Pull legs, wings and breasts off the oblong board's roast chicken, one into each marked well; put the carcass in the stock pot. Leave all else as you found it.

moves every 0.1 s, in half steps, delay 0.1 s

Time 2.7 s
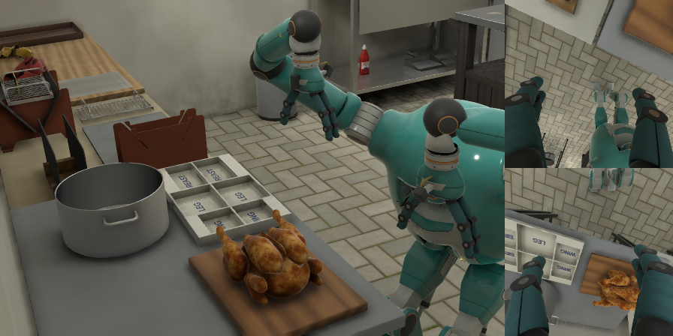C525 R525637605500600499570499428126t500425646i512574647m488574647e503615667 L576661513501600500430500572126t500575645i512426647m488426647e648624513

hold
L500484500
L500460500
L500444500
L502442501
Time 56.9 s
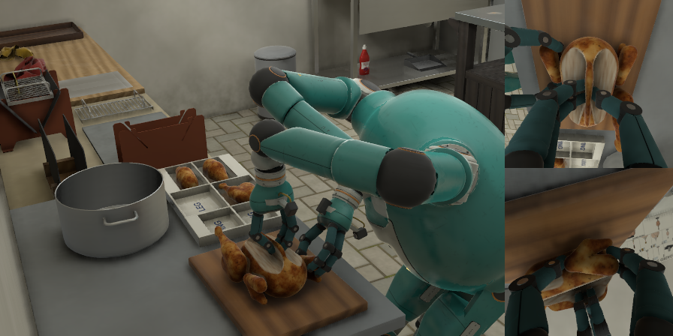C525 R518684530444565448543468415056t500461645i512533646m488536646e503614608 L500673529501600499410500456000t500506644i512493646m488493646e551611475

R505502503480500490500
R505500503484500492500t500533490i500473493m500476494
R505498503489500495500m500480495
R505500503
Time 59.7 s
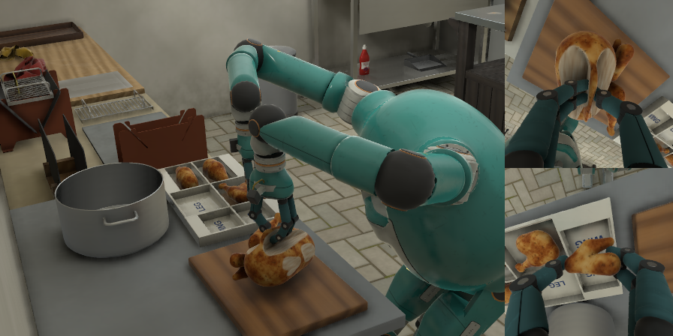C525 R490676606500600500519500402049t500462645i512532646m488525645e492614681 L500665529501600498417502556000t500507645i512495645m488493646e551611475

L501494503502538501500
L502496501502526501500
hold
L500492500501504498500
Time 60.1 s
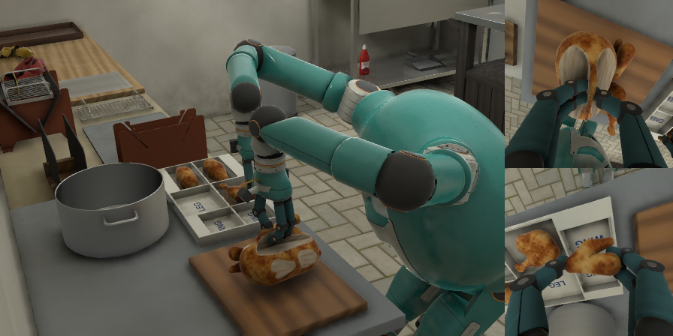C525 R489676606500600500519500402049t500462645i512532646m488525645e492615681 L500665529500600498434501575000t500507645i512495645m488493646e551612475

Li500523486
hold
R502502501500502500500 L502496501
R504514505500506500500 L502498501504500500500
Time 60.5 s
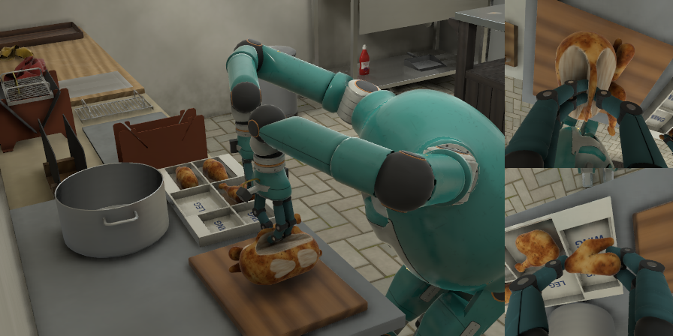C525 R489676606500600500519500402049t500462645i512532646m488525645e492615681 L500665529501600499435502576000t500507645i512495645m488493646e551612475

R505530508500508500500 L500504500507500500500
R505542508500508500500 L501510498513500499500
R501548506 L501514498518500497500
R502536501 L501516498520500499500
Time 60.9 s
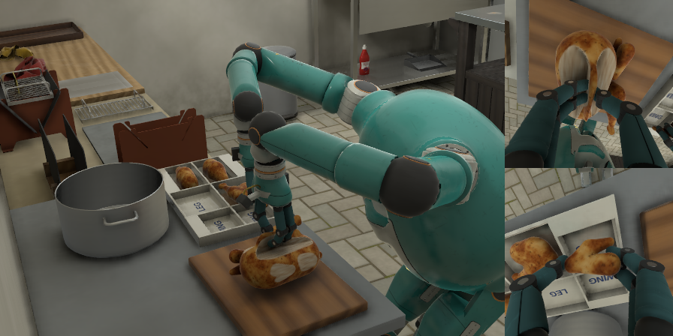C525 R490684607500600500514500401049t500462645i512532646m488525645e491617682 L500668529501600505435497576000t500507645i512495645m488493646e552614474

R502520501 L499516497518500497500
R502508501 L501510498514500500500
Rm500489498 L502506501510500499500
L503504502506500499500
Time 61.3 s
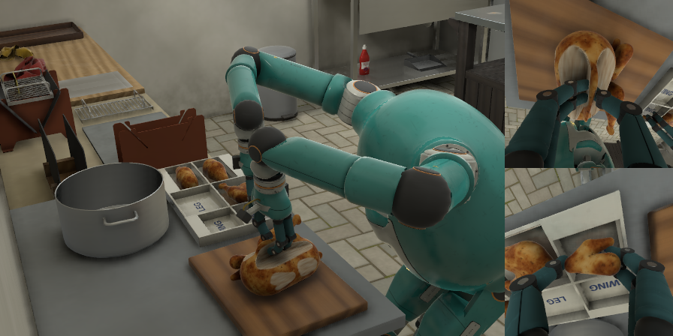C525 R490688607500600500514500401049t500462645i512532646m488525645e490620682 L500671529501599517435488575000t500507645i512495645m488493646e556617470

Lt500474483i500522487
hold
L504502505
L500494500
hold
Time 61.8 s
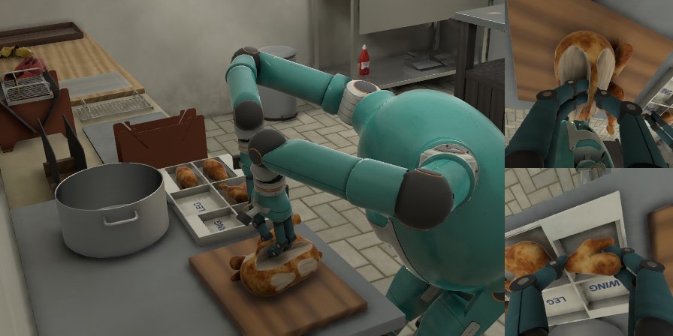C525 R490688607500600500514500401049t500463645i512533646m488525645e490620681 L500672528501598518435487575000t500507645i512495645m488493646e557617470

hold
L502494501
L500494500
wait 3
Rt500531491i500474493 Lt500475484i500521489m500518491
R500502500t500516497i500487498m500494499 L500500500500500500500t500487493i500510495m500509496
Rt500499500i500500501m500500501 Lt500501500i500501500m500499500
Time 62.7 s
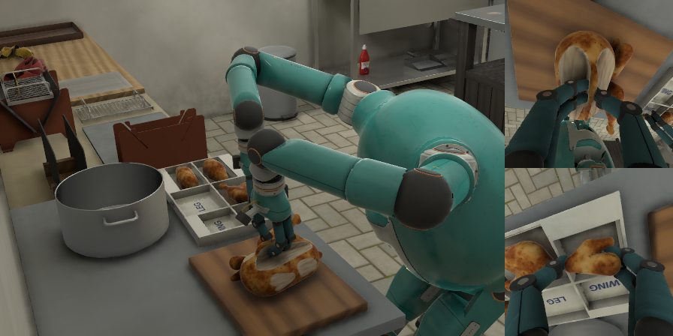C525 R490688607500600500514500401049t500463645i512533646m488525645e490620682 L499671528502598518435487575000t500507645i512495645m488493646e557617470

Rt500498500i500501500m500501500 L502498501t500502500i500499500m500498500
R500498500t500498500i500502500m500502500 Lt500502500i500498500m500497500
Rt500498500i500503500m500504500 Lt500503499i500497499m500497499
R500496500t500493500i500508500m500515500 Lt500509500i500491500m500492500
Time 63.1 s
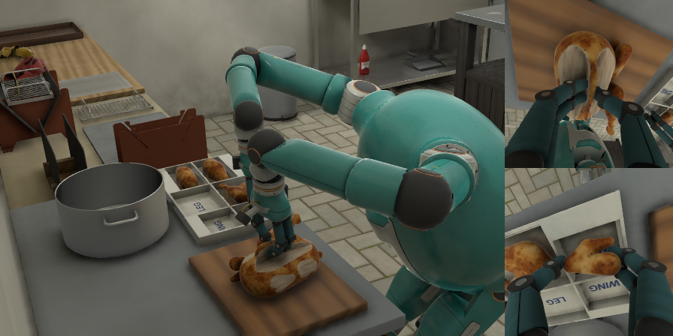C525 R490688607500600500514500401055t500459645i512535646m488527645e490620681 L499671528501598518435487575002t500510645i512492646m488490646e557617470

R500496500t500483500i500519500m500528500 Lt500513500i500485501m500486500
R500494500t500483500i500521499m500526500 Lm500486500
R500480500t500491500i500513500m500515500 Lm500489500
R500462500t500499500i500504500 Li500498500m500498500
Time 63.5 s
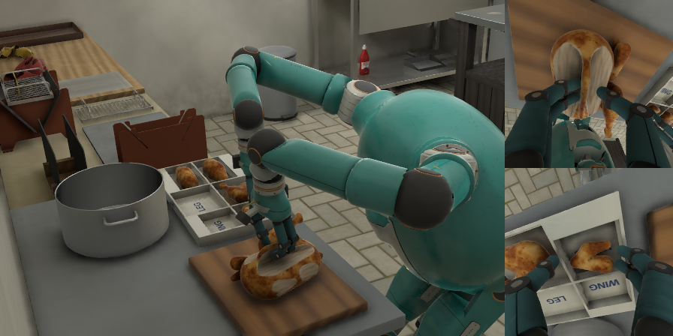C525 R490687607500600500514500401083t500447645i512548647m488547646e490620681 L499671528501598518435487575023t500520645i512481646m488479646e557617470

R500456500 Lm500502500
R500460500 Lm500504500
R499476502
R500492500
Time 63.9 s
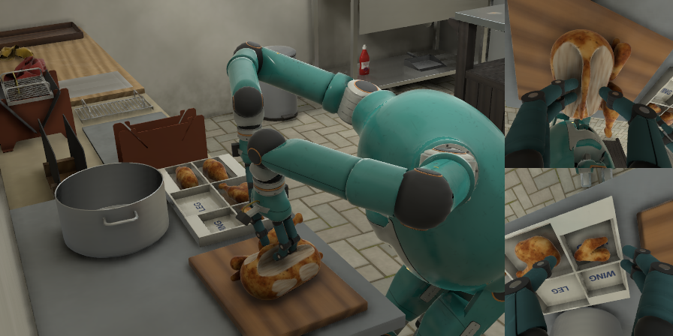C525 R490678607500600500514500401096t500443645i512556646m488556646e492616682 L500671528502598518435487575031t500524645i512477646m488476646e557617470

R500498500
hold
R499500497498500499500t500507500i500495500m500494500 L502500501t500497500i500503500m500503500
R500496481493496496500t500515500i500488500m500487500 L503506502490502501500t500496500i500504500m500504500
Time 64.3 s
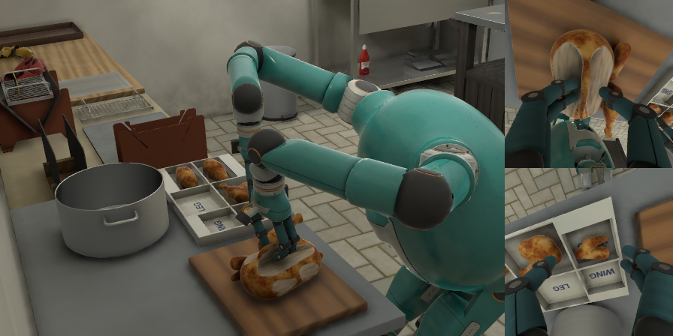C525 R490677607500600500514500401096t500443645i512556646m488556646e492616682 L500671528502598518435487575030t500524645i512477646m488477646e557617470

R500488460487488491500i500488500m500487500 L506512502479506503500m500504500
R499480428475478484500t500507500i500488500m500487500e486510470 L504512500475508503500t500496500i500504500m500504500
R500474400464470479500t500502500i500489500m500494500e480520461 L504508498476506501500t500496500i500504500m500504500
R500470386458466480500t500502500i500495500m500495500e475532453 L502504497486502500500t500496500i500504500m500504500
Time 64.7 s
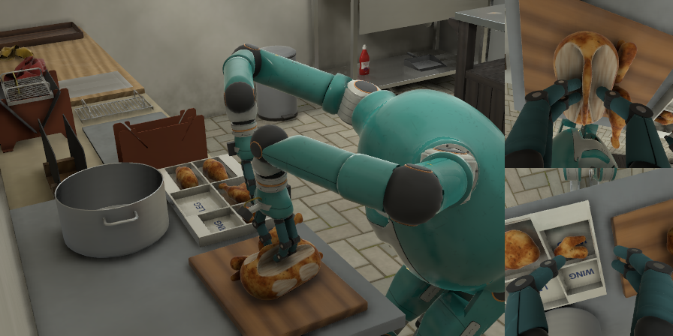C525 R491674595510599487525485404068t500456645i512542646m488541646e490617679 L501674528501600503438498579020t500519645i512482646m488482646e553617472

R500468379453464481500t500505500i500496500m500496500e475540450 Lt500496500i500504500m500504500
R499472380451466483500t500503500i500497500m500497500e475548446 Lt500496500i500504500m500504500
R500474388454470487500t500513499i500488499m500489499e480548447 Lt500496500i500504500m500504500
R503488410463478491500t500504500i500497500m500497500e485542453 Lt500496500i500504500m500504500
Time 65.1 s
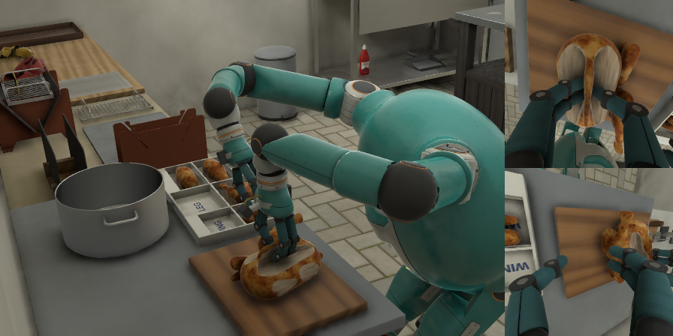C525 R491667568531586460543450425059t500460645i512536646m488536646e485625667 L501674528501600499439501579010t500514645i512486646m488486646e551616473

R506498435474486495500t500515498i500490499m500490499 Lt500496500i500504500m500504500
R507502464485494497500t500497501i500505501m500504501 Lt500496500i500504500m500504500
R504510486m500505501 Lt500496501i500504501m500499500
R502506497 Lt500496501i500504501m500499500
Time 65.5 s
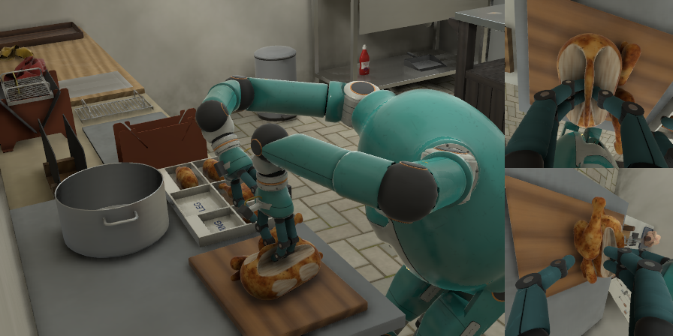C525 R493666556538578450547437438046t500468645i512531647m488531646e483633658 L501674527501600499439501579002t500509645i512491646m488489647e551616473

Ri500503500 Lt500496498i500504498m500505498
Lt500485491i500513493m500515494
Lt500476483i500521487m500523489
R500502500 Lt500474482i500523487m500523488
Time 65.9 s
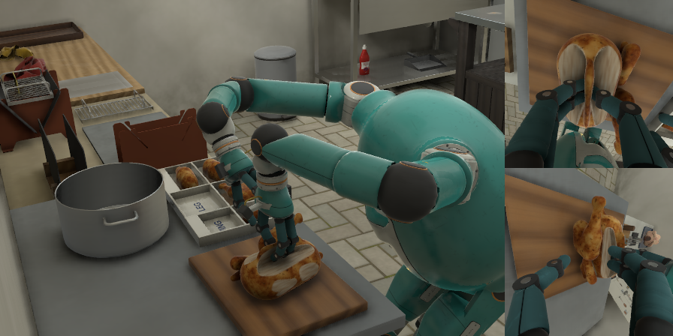C525 R493667556538578450547437438055t500464646i512536647m488535647e483633658 L501674527501600499439501579000t500506645i512492646m488490646e551616473

R507508493 Lt500474482m500523488
R516518486502498501500 Lt500474483
R522530481502498504500
R525536476
